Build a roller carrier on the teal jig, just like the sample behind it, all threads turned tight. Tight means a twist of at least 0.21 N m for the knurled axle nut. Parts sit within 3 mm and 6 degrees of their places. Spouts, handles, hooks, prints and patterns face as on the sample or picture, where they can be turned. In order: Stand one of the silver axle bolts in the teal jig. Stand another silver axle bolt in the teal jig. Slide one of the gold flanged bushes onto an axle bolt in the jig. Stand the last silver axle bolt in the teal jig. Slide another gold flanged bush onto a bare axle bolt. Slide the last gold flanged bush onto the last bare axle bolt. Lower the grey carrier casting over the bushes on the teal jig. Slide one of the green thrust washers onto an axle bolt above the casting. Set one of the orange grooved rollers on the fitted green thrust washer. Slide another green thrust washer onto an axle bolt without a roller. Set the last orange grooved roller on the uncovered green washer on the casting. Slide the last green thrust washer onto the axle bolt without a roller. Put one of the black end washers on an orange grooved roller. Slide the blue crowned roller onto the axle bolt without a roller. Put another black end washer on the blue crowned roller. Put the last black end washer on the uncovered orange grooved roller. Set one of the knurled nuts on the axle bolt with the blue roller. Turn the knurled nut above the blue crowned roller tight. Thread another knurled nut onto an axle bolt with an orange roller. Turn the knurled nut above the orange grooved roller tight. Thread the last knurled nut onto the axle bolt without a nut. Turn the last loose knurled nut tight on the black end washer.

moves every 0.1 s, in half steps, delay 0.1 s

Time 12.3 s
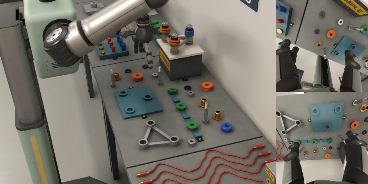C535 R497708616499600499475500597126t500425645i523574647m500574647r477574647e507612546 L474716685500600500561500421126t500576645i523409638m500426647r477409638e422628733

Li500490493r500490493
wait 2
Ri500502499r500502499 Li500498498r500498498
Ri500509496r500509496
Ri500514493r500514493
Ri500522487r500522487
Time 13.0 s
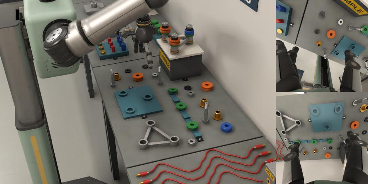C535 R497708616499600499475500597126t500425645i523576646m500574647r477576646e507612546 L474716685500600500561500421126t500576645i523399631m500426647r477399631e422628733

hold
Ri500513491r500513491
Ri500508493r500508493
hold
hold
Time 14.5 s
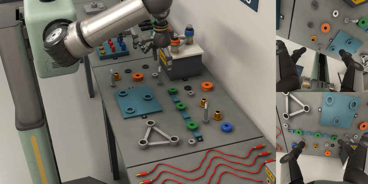C535 R515710605500600499453501588091t500442645i523603629m500551646r477603629e508613535 L476718673495600496561500421091t500558646i523400631m500449647r477400631e433623727

R542506470500484500500t500508500m500489500 L486506468496500505500t500492499m500511500
R541506471502484499500t500509500m500488500 L483506473t500491500m500512500
R541508471501484497500t500509499m500488500e500500488 L480506477497500502500t500491500m500512500
R542506470499484498500t500509500m500488500 L478506476496500505500t500491500m500512500
R542506473500484500500t500509500m500488500 L475508480496500505500t500491500m500512500
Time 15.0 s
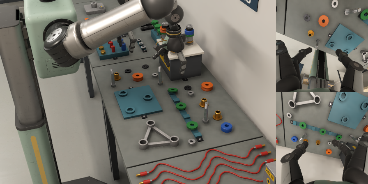C535 R528712597500600500440500580064t500452645i523603629m500534647r477603629e508614530 L473719665491599493561500421064t500547645i523400631m500466647r477400631e437623726

R542510473500484500500t500509500m500495500 L476510482498500504500t500491500m500506500
R542510470499484498500t500510500m500495500 L476510485498500504500t500490500m500505500
R541510471501484497500t500511500 L472510487498500504500t500489500
R541512471502484499500t500512500 L472512490497500502500t500488500e497506502
R539514472500484500500m500499500 L471514492495500503500t500498499m500503499
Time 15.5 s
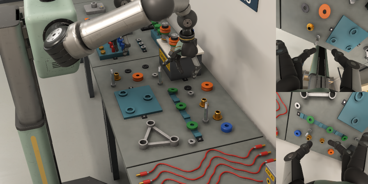C535 R540715590500600500428500569041t500465645i523603629m500523646r477603629e509615527 L466722661487599490561501421040t500535645i523400631m500477647r477400631e438625726

R539518472500484500500t500503499i500499501m500493499r500499501 L472514494496500505500t500497499i500499499m500507498r500499499
R539520475499484498500t500501500i500499500m500499500r500499500 L475518498498500504500t500498500i500498498m500500499r500498498
R537524476499484498500t500504500 L477520498498500504500t500495500m500498500e500524507
R535528477502484499500t500504499m500497499e513530501 L478520500498500504500i500497497r500497497e497528509
R530534480502484499500t500508498i500499500m500490497r500499500e514536500 L479522501498500504500t500498500m500499501e497524509
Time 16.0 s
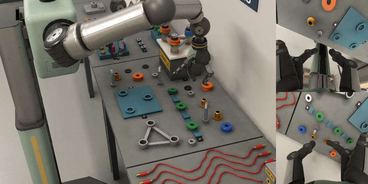C535 R551721583500600499418500557030t500473645i523600632m500520646r477600632e510619527 L459727659483598487561500421031t500528645i523401632m500480646r477401632e437629728

R524538482499484498500t500502500i500504496m500502500r500504496e514540503 L484526501498500504500t500497499i500498498m500507499r500498498e502520506
R517544486499484498500i500504496r500504496e514544503 L487528502498500504500t500499500i500497497m500500501r500497497e503518505
R512548490500484500500i500504496m500507502r500504496 L489528502496500505500t500498500m500502500e502518503
R506544494502484499500 L493528500m500496501
R501538497502486499500 L496524501497500502500
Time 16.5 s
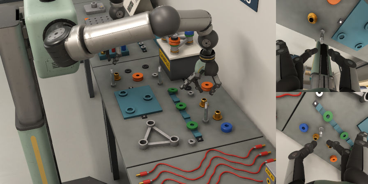C535 R558732579500600500410500544027t500476645i523597634m500521646r477597634e513629527 L455734660479597484561500421026t500525644i523401633m500481646r477401633e436635730

R498524497500492500500 L497516499
R499510498e504516507 L497508499m500499500
Re503512501
hold
hold
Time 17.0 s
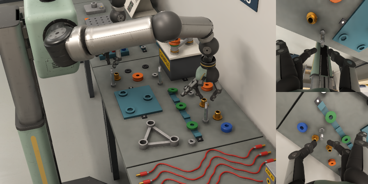C535 R558738579500600500407500538028t500476645i523596635m500522647r477596635e514633527 L455739660478596483561500421028t500524645i523401633m500478647r477401633e437637730

hold
R497498499 L499498498
hold
R494496499
R494496499
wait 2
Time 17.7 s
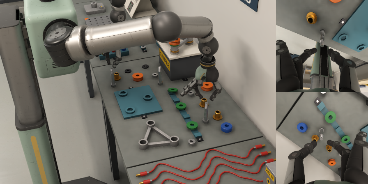C535 R558738579500600500408500538028t500476645i523596635m500522647r477596635e514633526 L455738660478596483561500421028t500524645i523401633m500478647r477401633e437637730

R497512499
R497528499
R496544498
R499550498t500501500i500507494m500498500r500507494
R499550498t500505500m500495500
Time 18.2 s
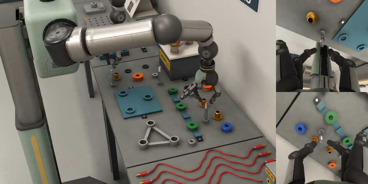C535 R558744579500600500408500538028t500476645i523596635m500522647r477596635e515636527 L455738660478596483561500421028t500524645i523401633m500478647r477401633e437637730

R497540499i500506495r500506495
R497526499t500505500m500495500
R496516498t500505500m500495500
Rt500505500m500495500
Rt500505500m500495500
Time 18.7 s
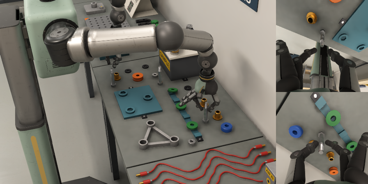C535 R558753579500600500408500538017t500481645i523602629m500516647r477602629e516642529 L455738660478596483561500421028t500524645i523401633m500478647r477401633e437637730

R499498498t500499500m500498500
Rt500504498i500499500m500493497r500499501
R497496499t500508497i500496503m500487494r500496503
R497488499500498500500t500512495i500494505m500483492r500493506
R496472501i500494505r500494505
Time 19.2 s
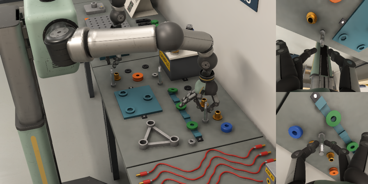C535 R558754579500600500407500538012t500483645i523601631m500513646r477601631e516643529 L455738660478596483561500421028t500524645i523401633m500478647r477401633e437637730

R489458502500496500500t500512496i500494505m500483493r500494505
R462450508500494500500t500511496i500494505r500494505
R434452516500492500500i500493505r500494505e491462482
R412464522500490500500i500493504m500483492
R399478525500490500500
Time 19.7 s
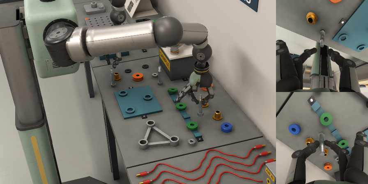C535 R550744581500600500406500533010t500484645i523592638m500512646r477592638e515635525 L455738660478596483561500421028t500524645i523401633m500478647r477401633e437637730

R394488528500490500500i500495503
R393494529500490500500i500493504
R394496528500490500500e502494513
R393498529501490502500e503494522
R393498529501490502500e505500533
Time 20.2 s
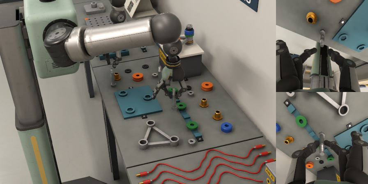C535 R522741588501600500403501524010t500484645i523582644m500512646r477588641e514632524 L455738660478596483561500421028t500524645i523401633m500478647r477401633e437637730

R392500528500492500500e506502542
R393502527498492501500e506504553
R394506528499490503500e507508558
R394508528501490502500e503512570
R399512528500490500500
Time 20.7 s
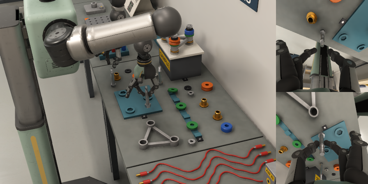C535 R493742596500600500401500516010t500484645i523581644m500512646r477588641e515633536 L455738660478596483561500421028t500524645i523401633m500478647r477401633e437637730

R422518520500490500500
R450520511501490502500
R478514503
R493508497
hold
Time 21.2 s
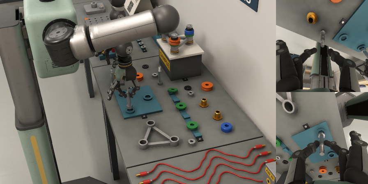C535 R476746601500600500400500508010t500484645i523581644m500512646r477588641e515637551 L455738660478596483561500421028t500524645i523401633m500478647r477401633e437637730

hold
hold
R501502497501496502500
R504504495503494505500
R504506495
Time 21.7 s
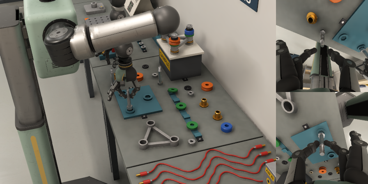C535 R476747601499600500400499506010t500484645i523581644m500512646r477588641e515638550 L455738660478596483561500421028t500524645i523401633m500478647r477401633e437637730

R501504497
R497504499
R497504499
R498504497
R498504497
